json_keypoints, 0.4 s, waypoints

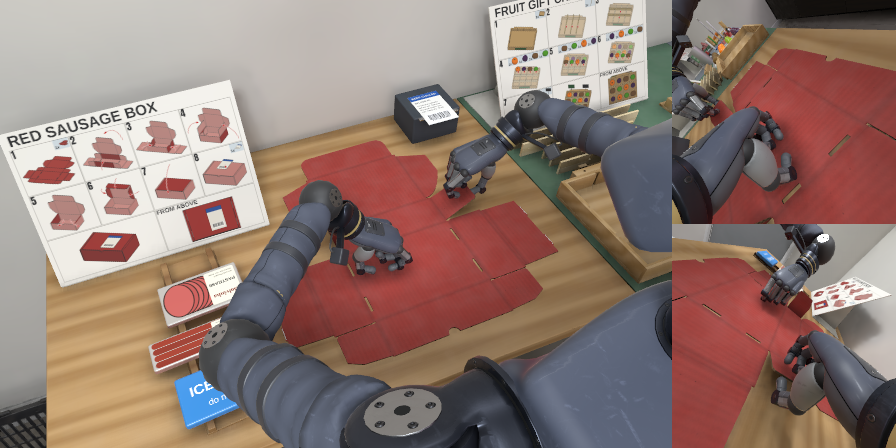R 623 -173 27, -1 21 -98, -3 98 21, 12, tips 18 28 106, 18 66 107, 6 43 74, -10 40 66, -21 39 60. L 525 50 -2, 0 0 -100, 23 97 0, 12, tips 17 -28 106, 18 -66 107, 6 -43 74, -10 -40 66, -22 -39 60. Base. Camera -54 317 832, 65 -20 -74, -34 -94 -4
{"right": {"points": [623.8, -198.9, 143.8, 623.4, -189.0, 23.2, 622.6, -157.9, 29.9], "thumb": [17.7, 27.7, 106.1], "index": [17.7, 65.8, 107.3], "middle": [5.8, 43.2, 74.0], "ring": [-9.8, 40.4, 66.0], "little": [-21.2, 39.1, 59.7]}, "left": {"points": [524.1, 50.8, 117.6, 528.3, 65.6, -2.4, 520.9, 34.8, -2.3], "thumb": [17.5, -27.7, 105.6], "index": [17.6, -65.6, 106.6], "middle": [6.4, -43.3, 74.1], "ring": [-9.7, -40.3, 66.4], "little": [-21.7, -39.2, 59.8]}, "base": [0.0, 0.0, 0.000]}

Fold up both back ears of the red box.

{"right": {"points": [623.9, -160.4, 172.6, 623.5, -150.6, 52.0, 622.7, -119.6, 58.6], "thumb": [17.8, 27.7, 106.1], "index": [17.5, 65.9, 107.3], "middle": [5.7, 43.3, 74.1], "ring": [-9.8, 40.5, 66.3], "little": [-21.1, 39.4, 59.7]}, "left": {"points": [524.4, 51.4, 111.8, 528.1, 66.9, -8.2, 520.6, 35.7, -8.2], "thumb": [17.5, -27.5, 106.2], "index": [16.9, -66.3, 107.8], "middle": [6.3, -43.7, 74.6], "ring": [-9.8, -40.6, 66.3], "little": [-21.5, -39.3, 59.9]}, "base": [0.2, 0.0, 0.000]}
